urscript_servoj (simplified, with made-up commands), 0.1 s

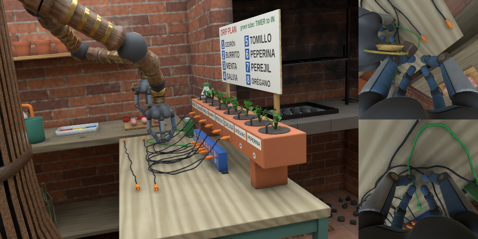R joints -15 59 -95 58 65 -70 81, 558 269 30, 0 0 -100, 100 -5 0, 26, tips 0 -23 179, 26 0 180, 0 22 179, -22 0 179. L joints 82 65 -111 115 58 -83 40, 516 403 142, 0 0 -100, -100 -1 0, 26, tips 0 22 179, 23 0 179, 0 -23 179, -23 0 179. Torso joints 574. Base. Camera 402 -1271 434, 15 97 -20, 98 -17 -9
right: servoj([-0.2587, 1.0326, -1.6538, 1.0113, 1.1298, -1.2260, 1.4162])
right: rq_move(222)
right: set_thumb([0.000, -0.023, 0.179])
right: set_index([0.026, 0.000, 0.180])
right: set_middle([0.000, 0.022, 0.179])
right: set_ring([-0.022, 0.000, 0.179])
left: servoj([1.4274, 1.1375, -1.9398, 2.0000, 1.0181, -1.4466, 0.6987])
left: rq_move(221)
left: set_thumb([0.000, 0.022, 0.179])
left: set_index([0.023, 0.000, 0.179])
left: set_middle([0.000, -0.023, 0.179])
left: set_ring([-0.023, 0.000, 0.179])
set_torso([0.574])
set_base([0.000, 0.000, 0.0000])

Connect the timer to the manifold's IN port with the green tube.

right: servoj([-0.2247, 1.0550, -1.6780, 1.0393, 1.1528, -1.2293, 1.3933])
right: rq_move(221)
right: set_index([0.023, 0.000, 0.179])
right: set_ring([-0.023, 0.000, 0.179])
left: servoj([1.4269, 1.1379, -1.9390, 2.0006, 1.0187, -1.4475, 0.6993])
left: rq_move(220)
left: set_thumb([0.000, 0.023, 0.179])
left: set_ring([-0.024, 0.000, 0.179])
set_base([0.000, 0.000, -0.0001])
